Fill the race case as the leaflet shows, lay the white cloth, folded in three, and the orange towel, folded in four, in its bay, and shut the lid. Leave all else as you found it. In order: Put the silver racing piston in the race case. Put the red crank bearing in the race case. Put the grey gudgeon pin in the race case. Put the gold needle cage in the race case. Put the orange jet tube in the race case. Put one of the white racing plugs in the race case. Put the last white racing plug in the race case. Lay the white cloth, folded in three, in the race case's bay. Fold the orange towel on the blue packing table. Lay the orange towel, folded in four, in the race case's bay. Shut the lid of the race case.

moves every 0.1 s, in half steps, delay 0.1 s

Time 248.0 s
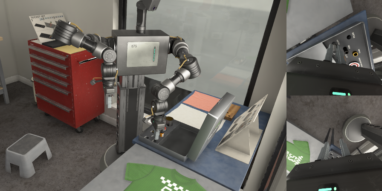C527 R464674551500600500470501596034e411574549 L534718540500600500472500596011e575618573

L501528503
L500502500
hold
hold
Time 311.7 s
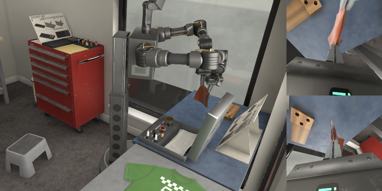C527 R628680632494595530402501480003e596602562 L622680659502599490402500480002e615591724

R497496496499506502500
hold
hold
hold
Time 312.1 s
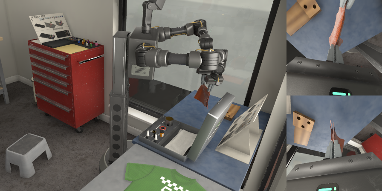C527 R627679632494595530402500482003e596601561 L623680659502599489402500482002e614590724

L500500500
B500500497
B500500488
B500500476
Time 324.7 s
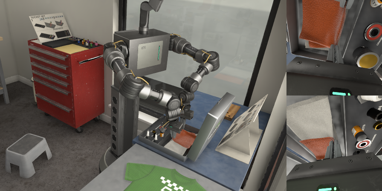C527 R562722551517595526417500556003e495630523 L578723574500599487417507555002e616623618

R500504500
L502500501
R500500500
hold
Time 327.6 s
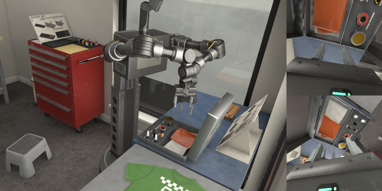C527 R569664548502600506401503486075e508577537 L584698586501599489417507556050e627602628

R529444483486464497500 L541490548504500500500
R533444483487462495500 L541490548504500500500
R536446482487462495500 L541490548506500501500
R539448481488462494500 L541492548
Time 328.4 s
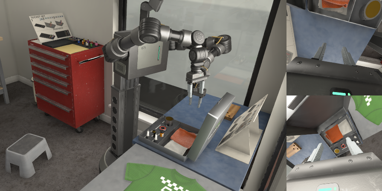C527 R584642540510599491423502437075e515563551 L601695605500600496417503555050e641598647

R552458473488464492500 L535492542504500500500
R562462466489466490500 L533492537504500500500
R570476459492474494500 L528494530
R571496453496486495500 L521496524
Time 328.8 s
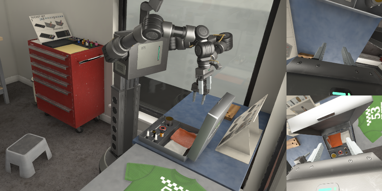C527 R595634534519597487441501420075e521563558 L608693613500600499417501556050e645597656

R565508457498494499500 L518498518503500499500
R548510468 L513498514
R529504483 L507498508
R511500492
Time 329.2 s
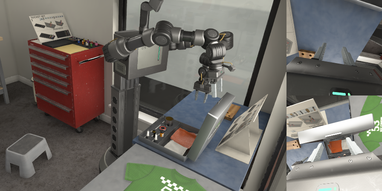C527 R607635527519597487444500417075e534574566 L611693617500600500417500556050e646596659

L497498501
hold
hold
hold
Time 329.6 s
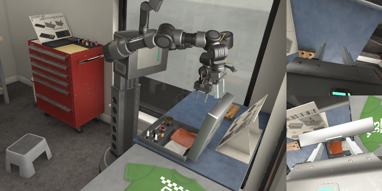C527 R607635526520597487444500417075e535574566 L611692617500600500417500556050e646596659

hold
R501510498
R504520497
R505526496
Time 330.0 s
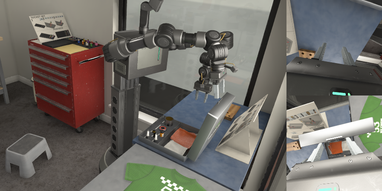C527 R608636526520597487444500417075e535575566 L611692617500600500417500556050e646596659

R506526496
R506526496
R505520498
R503510499
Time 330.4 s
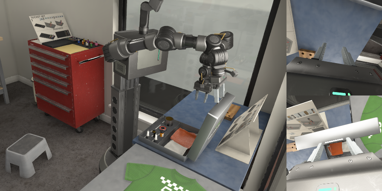C527 R609641525520597487444500417075e536578565 L611692617500600500417500556050e646596659

R500504500
hold
R498500499500500500480
hold
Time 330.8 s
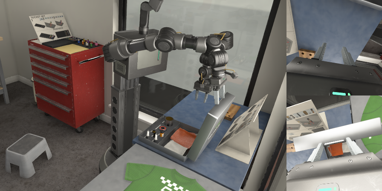C527 R609642525520597487444500417075e536579565 L611692617500600500417500556050e646596659

hold
hold
hold
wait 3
R486496511
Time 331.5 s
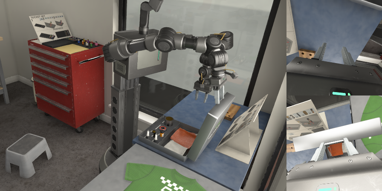C527 R609642525520597487444500417060e536579565 L611692617500600500417500556050e646596659

R467494521502500501500
R442492540503500504500
R424490551504498505500
R414496559505498507500
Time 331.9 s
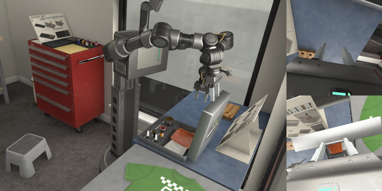C527 R599641532519597487444500417060e524569556 L611692617500600500417500556050e646596659

R411502560505498507500
R410510562505500507500
R410516562505500507500
R411524560505498507500
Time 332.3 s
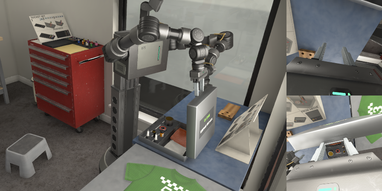C527 R581642544515598490444500417060e509563547 L611692617500600500417500556050e646596659

R414532559505498507500e452494471
R416538558505500507500
R417546557505500507500
R421552554505500507500
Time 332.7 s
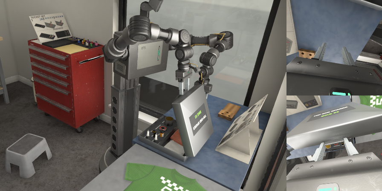C527 R564649555512599492444500417060e500563541 L611692617500600500417500556050e646596659

R424558551505500507500
R427566550505500507500
R432570546505500507500
R437576544505500507500e513536484
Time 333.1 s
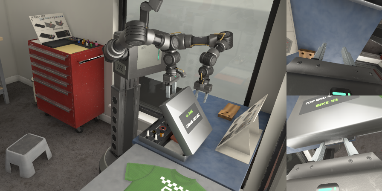C527 R548661566508600495444500417060e498569536 L611692617500600500417500556050e646596659

R442580540505500507500e521542486
R445586537505500507500e528556485
R451590534505500507500e534566486
R458594530505500507500e538574488
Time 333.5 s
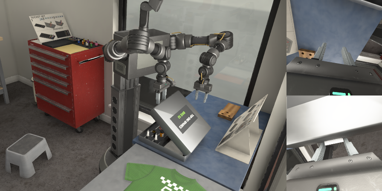C527 R537678573504600497444500417060e503579533 L611692617500600500417500556050e646596659

R461596527505500507500e539582490
R469598522e536590491
R472600519503500504500e532600494
R481596515e525596495
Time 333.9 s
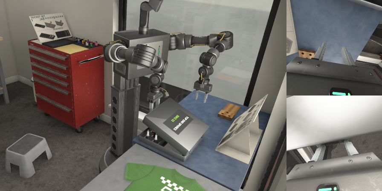C527 R530698578501600499444500417060e510597531 L611692617500600500417501556050e646596659

R486588511e517590497
R492568507e508566497
R495550504
R498538504
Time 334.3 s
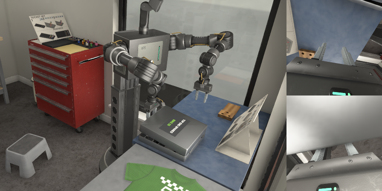C527 R527714580500600500444500417060e513612530 L611692617500600500417500556050e646596659

R499530502
R499520502
R499512502
R499508502
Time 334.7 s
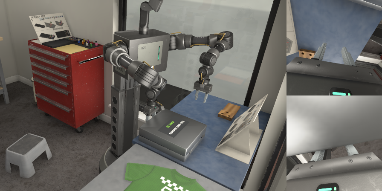C527 R527718580500600500444500417060e513617530 L611692617500600500417500556050e646596659

R499508502
hold
hold
hold
R500500500
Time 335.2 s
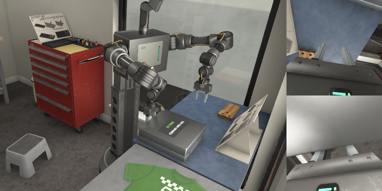C527 R527719580500600500444500417060e513618530 L611692617500600500417500556050e646596659

hold
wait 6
R500500500500500500520
hold
hold
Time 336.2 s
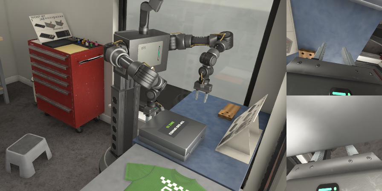C527 R527719580500600500444500417074e513618530 L611692617500600500417500556050e646596659

hold
hold
R500492500
R499482502
R499464502
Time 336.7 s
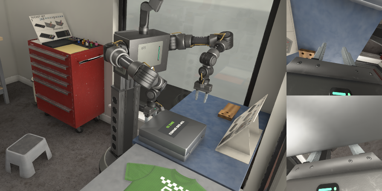C527 R527718580500600500444500417080e513616530 L611692617500600500417500556050e646596659

R499448502
R500438500
R500438500
R500448500
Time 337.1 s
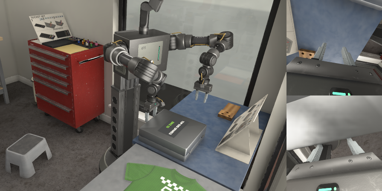C527 R527708580500600500444500417080e512605530 L611692617500600500417500556050e646596659

R498462499
R497478501
R500492500
hold
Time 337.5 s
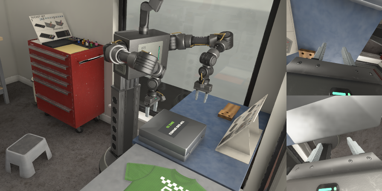C527 R527701580500600500444500417080e511600531 L611692617500600500417500556050e646596659

hold
R500498500
R497482501
R495464504
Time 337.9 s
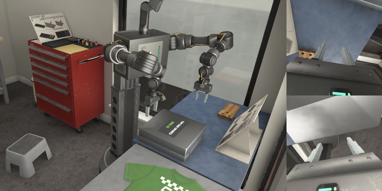C527 R527700580500600500444500417080e511599531 L611692617500600500417500556050e646596659

R493446505e491440509
R490438506e486432511
R492444507e487430516
R495462506e499408538
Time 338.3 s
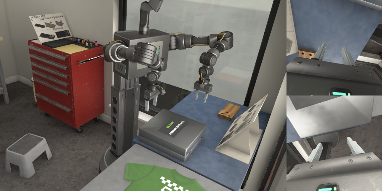C527 R525688581500600500444500417080e509586533 L611692617500600500417500556050e646596659

R497480501e503422538
Re501460521
hold
hold
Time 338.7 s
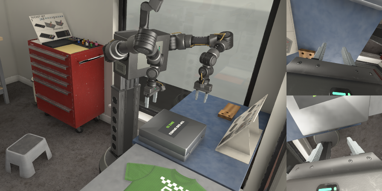C527 R525686582500600500444500417080e509576538 L611692617500600500417500556050e646596659

hold
hold
hold
hold
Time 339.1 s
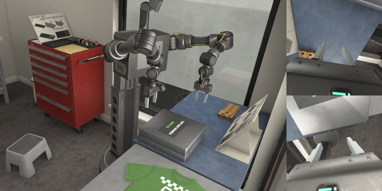C527 R525686582500600500444500417080e509576538 L611692617500600500417500556050e646596659

hold
hold
hold
hold
hold
